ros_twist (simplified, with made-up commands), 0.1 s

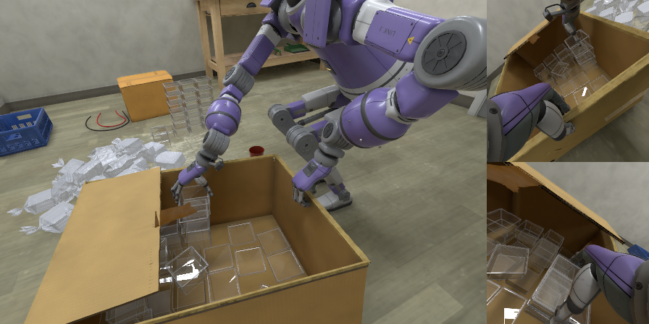R 616 152 268, -1 2 -100, 100 -5 -1, 96, tips 16 -12 123, 21 106 123, 4 106 124, -12 106 122. L 267 308 319, -22 -1 -97, -97 -6 22, 11, tips 15 -37 123, 21 -63 126, 4 -63 126, -12 -62 122. Camera 561 787 841, -16 -80 -58, -97 23 -5

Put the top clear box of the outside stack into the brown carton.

right_twist: {linear: {x: 0.012, y: -0.007, z: -0.020}, angular: {x: 0.00, y: 0.00, z: 0.00}}
right_gripper: {position: 0.088}
right_thumb: {thumb_x: 0.000, thumb_y: 0.000, thumb_z: 0.000}
right_index: {index_x: 0.000, index_y: 0.000, index_z: 0.000}
right_middle: {middle_x: 0.000, middle_y: 0.000, middle_z: 0.000}
right_ring: {ring_x: 0.000, ring_y: 0.000, ring_z: 0.000}
left_twist: {linear: {x: 0.000, y: 0.000, z: 0.000}, angular: {x: 0.00, y: 0.00, z: 0.00}}
left_gripper: {position: 0.000}
left_thumb: {thumb_x: 0.000, thumb_y: 0.000, thumb_z: 0.000}
left_index: {index_x: 0.000, index_y: 0.000, index_z: 0.000}
left_middle: {middle_x: 0.000, middle_y: 0.000, middle_z: 0.000}
left_ring: {ring_x: 0.000, ring_y: 0.000, ring_z: 0.000}
